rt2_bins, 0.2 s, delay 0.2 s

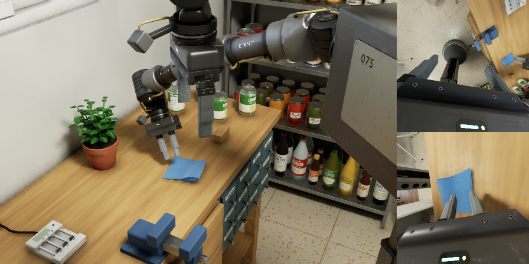R 377 -607 931, -14 56 -82, 76 -47 -45, 30. L 454 -56 1392, 0 0 -100, 0 -100 0, 110. Camera 619 530 1723, -24 -82 -52, -96 29 -1

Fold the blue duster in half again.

0 120 124 148 121 116 130 151 128 128 128 128 128 128 0
